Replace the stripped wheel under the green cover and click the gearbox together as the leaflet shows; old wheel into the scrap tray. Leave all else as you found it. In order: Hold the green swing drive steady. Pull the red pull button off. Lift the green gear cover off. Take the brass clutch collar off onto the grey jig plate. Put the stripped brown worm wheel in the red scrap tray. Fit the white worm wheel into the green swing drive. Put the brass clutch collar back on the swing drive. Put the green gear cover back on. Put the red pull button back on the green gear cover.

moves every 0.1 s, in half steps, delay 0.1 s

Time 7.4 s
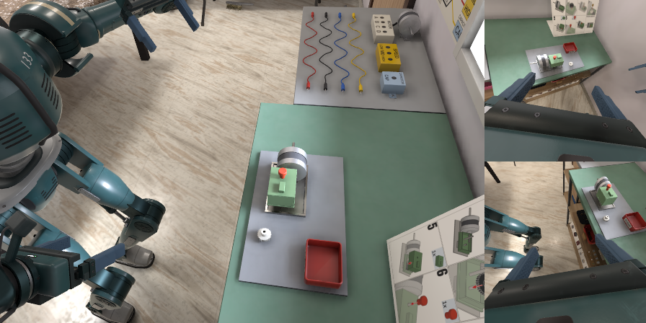C549 R426636318532565569595480474110e361658282 L459596417553567448435493424110e434608501

hold
B505502505
B517507516
B529513528
B535516533
B530514528
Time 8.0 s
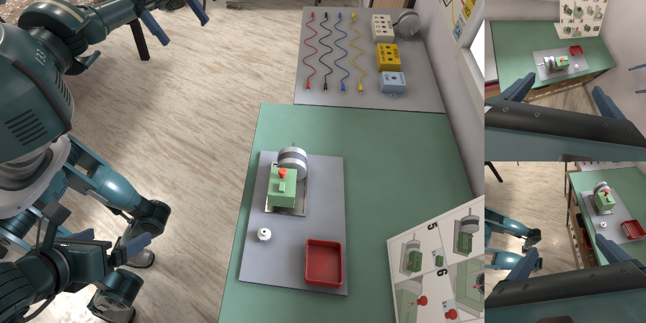C549 R443636326527565571596480481110e380658284 L469596426557567452440493420110e438608509

B517508516
hold
hold
hold
hold
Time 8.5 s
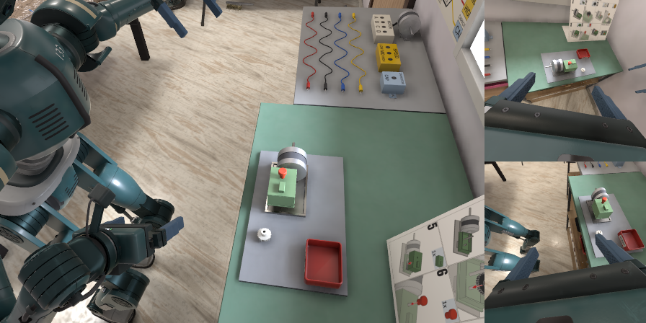C549 R450635329525565571597480484110e388658286 L472595430558567454443493418110e439608512

hold
hold
R512502507497496492460e499492493 L509508495500502500460
R526504515493488480460e497484486 L517516490500504500460
R534506518488478467460e498478480 L521520487500504500460
R537506520484468454460e508486490 L521520487500504500460
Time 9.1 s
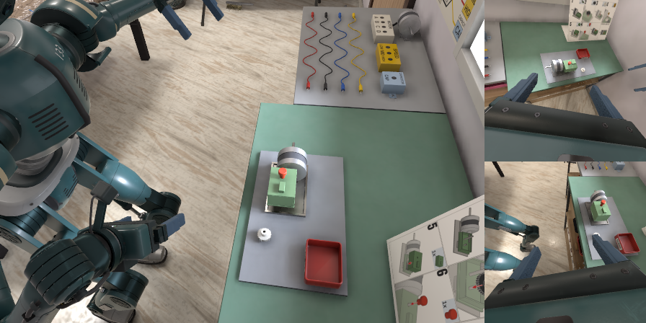C549 R452636331527565571596473488095e388657284 L474597429557567453441493419097e439609512

R544506520478456443460e522500509 L524524484500504500460
R549508523471450434463e533506520 L530530480501506498460
R554510527468450430500 L531536478503508499460
R557510530467452432500 L530536476503510499460
R559512531465452433500 L530538474500510500460
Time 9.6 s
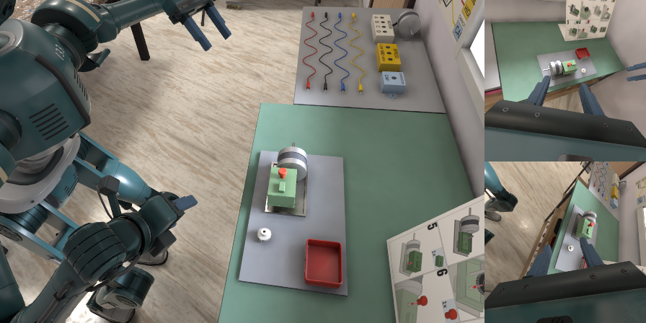C549 R465638337534565568564431533050e394656286 L481605424555567451437494422052e441614510

R560512532462454434500 L530544476500510500460
R558512533460454436500 L526546474501512498466
R554512531457456437500 L527546472501512498500
R550512530456456438500 L527546472503512499500
R550514530454454440500 L525546471503512499500
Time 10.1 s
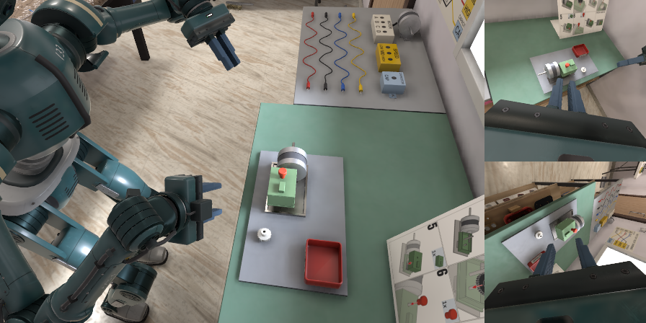C549 R480641345545565561496433574040e402656291 L489617417550567446429496429007e443621507

R547514528450456442500 L524546473501512498500
R543512527449458446500 L526544474501512498500
R540512528448456448500 L529544473502512501500
R539514527445454449500 L529544473502512501500
R537514526443456450500e522496516 L530544474501512498500
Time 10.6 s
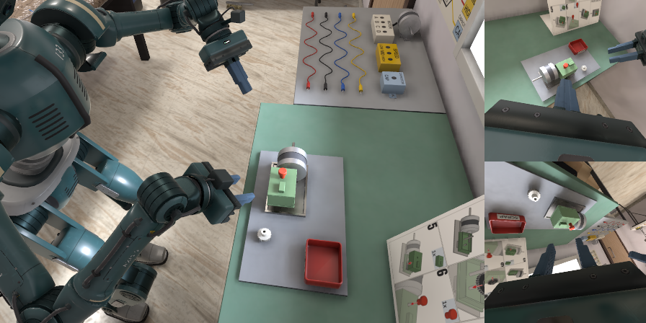C549 R493645353556565552440489579040e409653294 L497629409544568442422497438000e446627502

R534514527441456454500e523494518 L530544474501512498500
R530514526440454458500e524486510 L530544476503512499500
R529514523439454459500 L528542475503512499500
R527514524438456461500 L528544475500510500500
R526514526435454464500 L532544476500510500500
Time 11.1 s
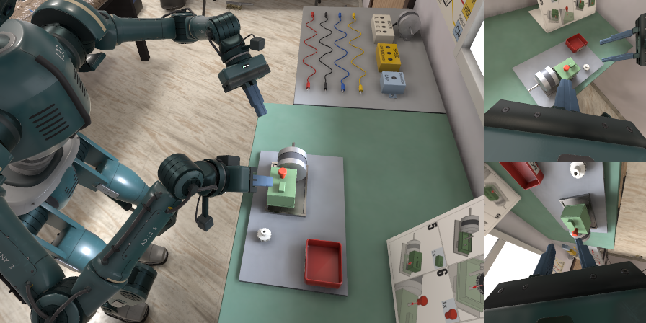C549 R503649361565565539424558529040e417648297 L506642402537569438414499448000e449634494

R522516526433454468500 L531544478501508498500
R521516528433454468500 L529542477501508498500
R518516529434452472500 L528540479503508499500
R514514528433452474500 L528536484503506499500
R513514527430448475500 L525532487500504500500
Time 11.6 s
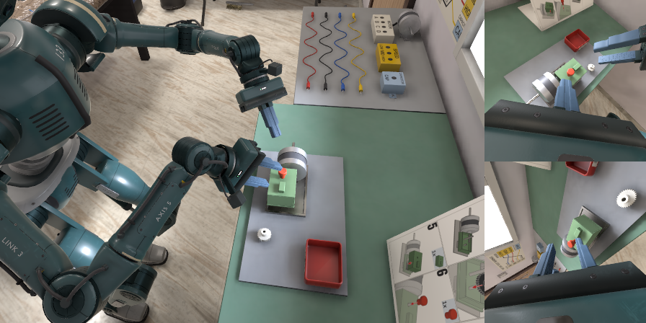C549 R509654369570567527448572455040e425640300 L514654396532570436410500455000e452638486

R512514529429444477500 L521526487
R512510529429438477500 L517520490
R509508525429434479500 L516516494
R507506520436438482500 L512512496
R506504516446448484500 L508508497
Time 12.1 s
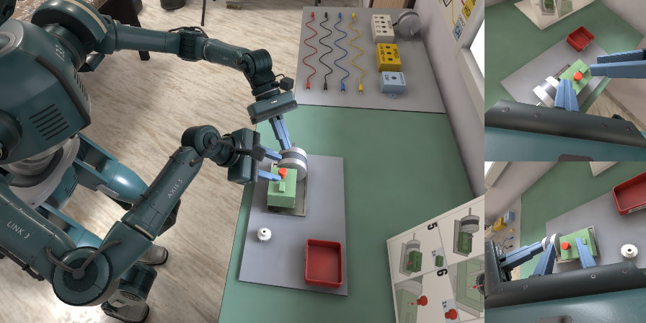C549 R512657375571567521496534406040e430631303 L519660393531570435410500457000e453639483

R506502511460462488500 L506506496
R502502510475474492500 L506504496
R502502505488486497500
R502500501496496498500
hold
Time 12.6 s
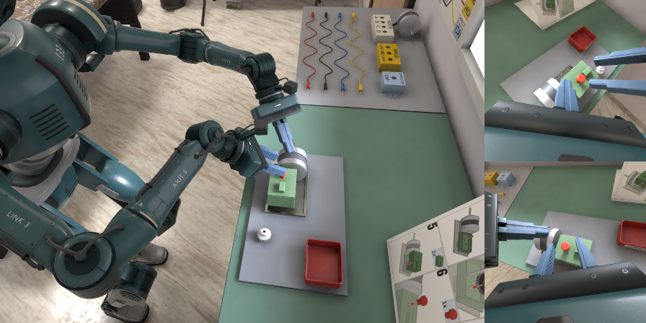C549 R513657378571567522529500404040e433624304 L521661392531569435410500456000e453640481

hold
hold
R508514508500502500493 L509514504500502500500
R517526516500504500500 L517528507
R517536516 L513534505500502500500
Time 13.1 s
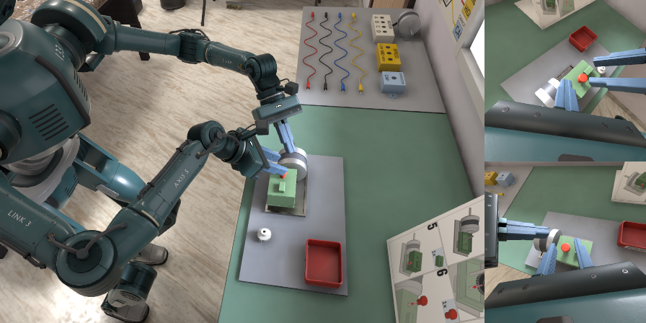C549 R514659379571567521528500404033e433625305 L522663393531569435410500457000e453640481

R510534506 L504530502
R506526500 L500528500
R504516500 L500528500
R502510501 L500532500
R502506501 L500542500
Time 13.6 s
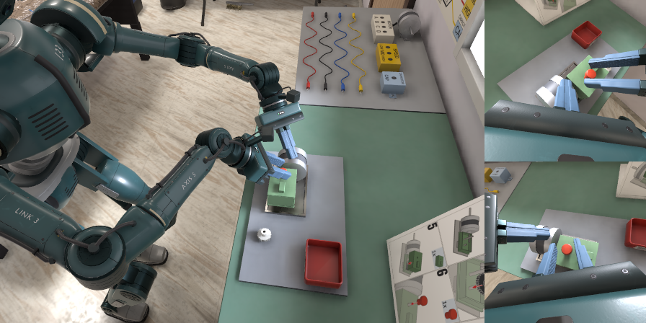C549 R517666381572567520527500404033e434629309 L523668394531568434409501458000e452642480

L500544500
hold
hold
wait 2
R507504499
R508506497
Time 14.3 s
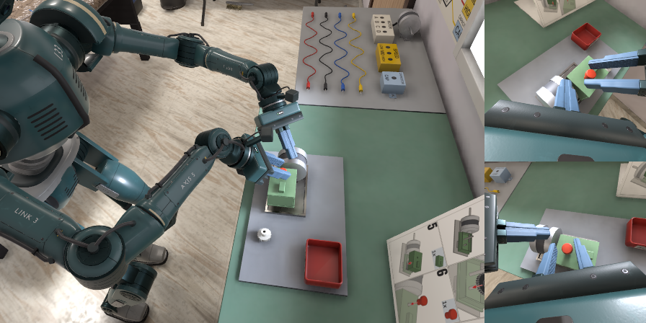C549 R517666381572567520527500404033e434629309 L523668394532567433409501458000e452643481

hold
hold
R504504500
R504504500499500502467
hold
hold
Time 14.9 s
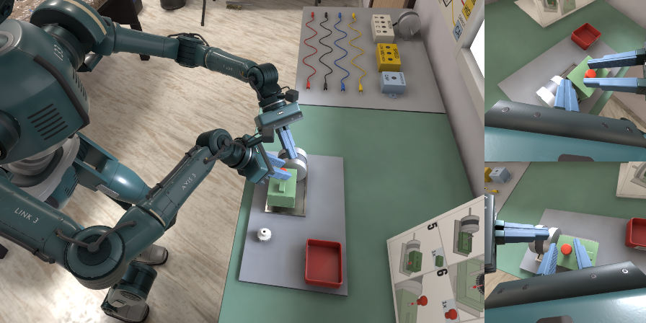C549 R517666381572567520527500404023e434629309 L523668394532567433409501458000e452643481

hold
hold
R504498502
R504490502
R504484502
R504476502
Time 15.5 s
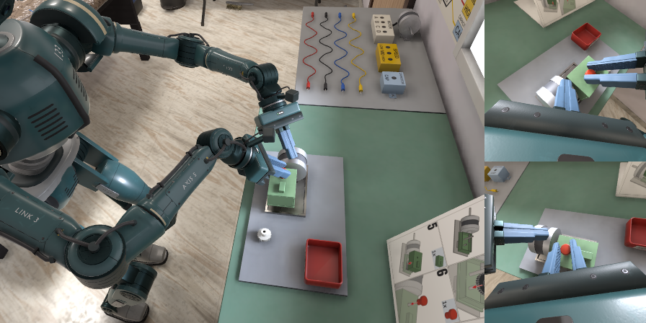C549 R517666380571568520527500404019e434628309 L523668394532567433409501458000e452643481

R504464502
R502466501
R505486498
R505498498
hold
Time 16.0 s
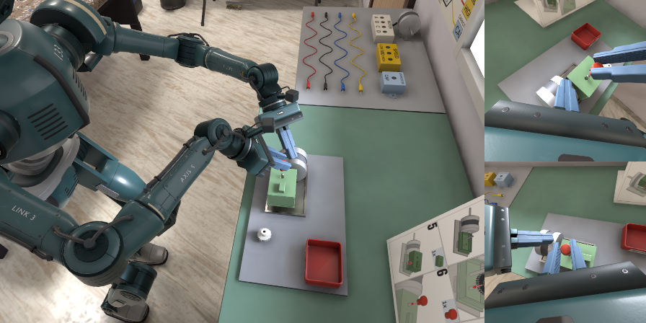C549 R517659381572567520527500404019e435625309 L523668394532567433409501458000e452643481

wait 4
R504506500
hold
hold
hold
R501500481
R501498461502502501500
R501508431
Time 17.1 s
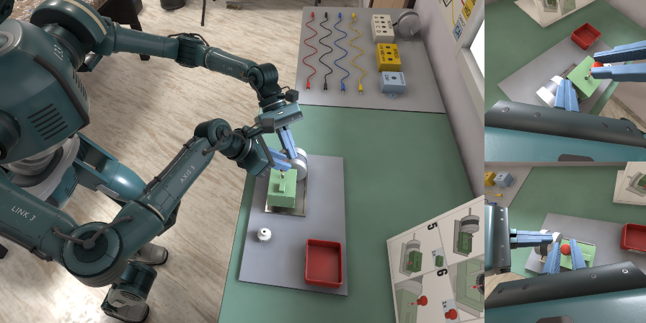C549 R517659379572567520527499404019e435625307 L523668394532567433409501458000e452643481

R498528410500504500500
R496554405
R497574419499502502500
R500588442499502502500
R500592463
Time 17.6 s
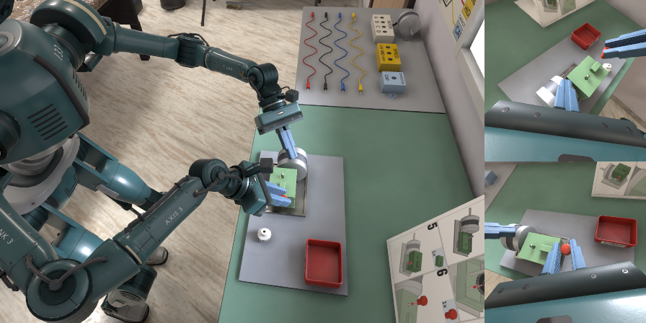C549 R515668358572567518525500403019e425628294 L523668394532567433409501458000e452643481

R501576483500502500500
R503556493
R504534500
R504524500
hold
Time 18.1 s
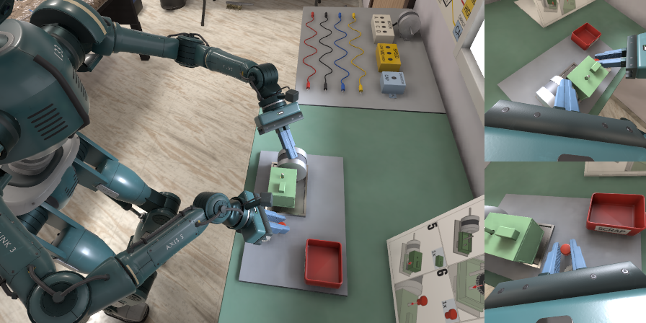C549 R515685353572567517524500403019e421636294 L523668394532567433409501458000e452643481

R503508499
hold
hold
R503508499501500503514
hold
hold
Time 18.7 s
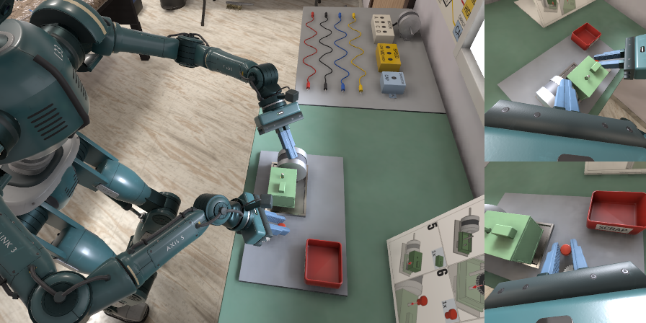C549 R515686353572567518524500403026e421637294 L523668394532567433409501458000e452643481

hold
R500492500
R496474498
R493450501500506500504
R491428511500514500500
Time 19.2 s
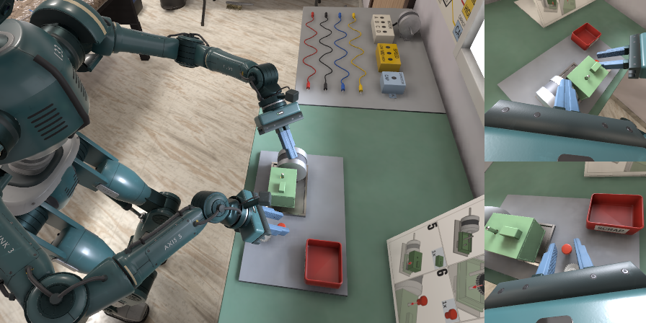C549 R513680353573567517522500402037e421634292 L523668394532567433409501458000e452643481

R493424527499522502500
R502430548499530502500
R508448564500534500500
R514468566500536500500
R515490552499532502500
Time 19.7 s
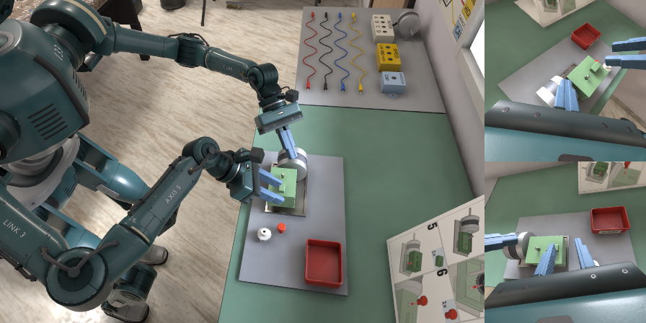C549 R513663366575567496495501400037e432630305 L523668394532567433409501458000e452643481

R516508535499524502500
R513524516500516500500
R511534505
R512532498
R510524498
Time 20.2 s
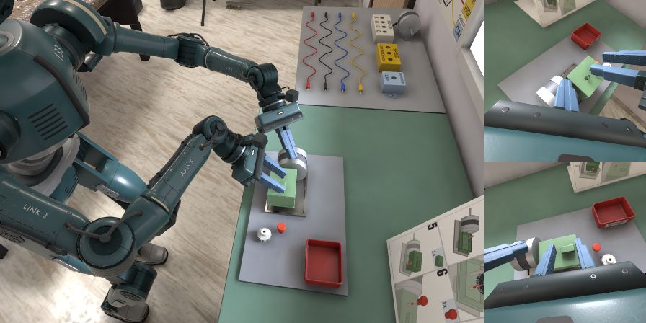C549 R516667371573567487482500402037e436632315 L523668394532567433409501458000e452643481

R507516499
R504510500
hold
hold
R504506500499500502463
hold
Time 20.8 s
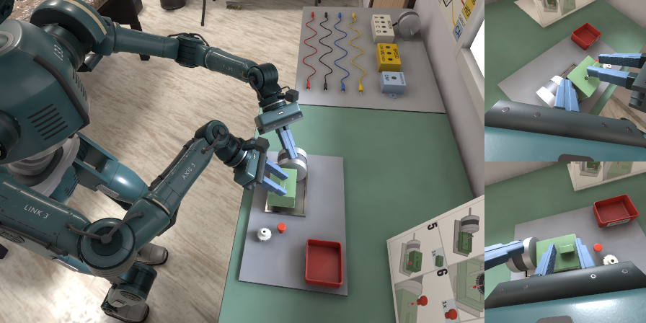C549 R516669371574567487482500402037e435633315 L523668394532567433409501458000e452643481

hold
R504504502
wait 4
R504494502
R504486500
R504474500
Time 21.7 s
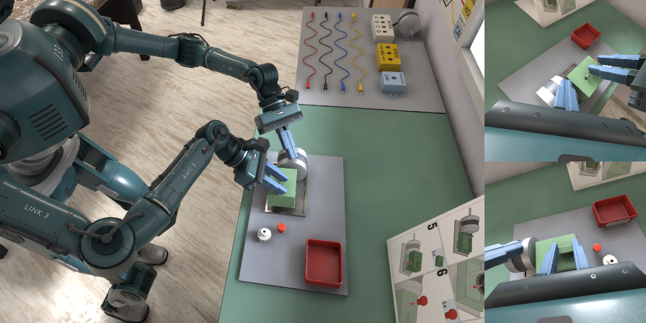C549 R516669371573567486482500402027e436633315 L523668394532567433409501458000e452643481

R504474500
R505462498
R505450498
R505446498
R504456500
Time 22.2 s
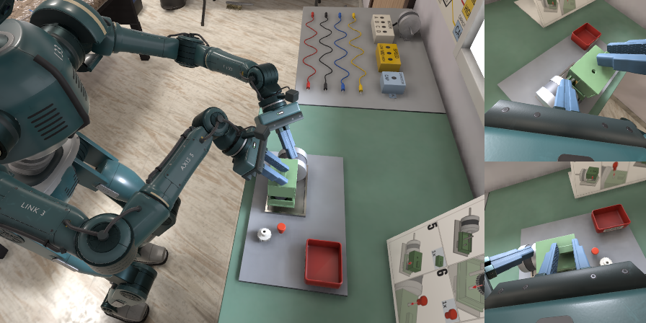C549 R516656371573567487482500402027e437627314 L523668394532567433409501458000e452643481

R504476500
hold
R505502498
hold
R504504500
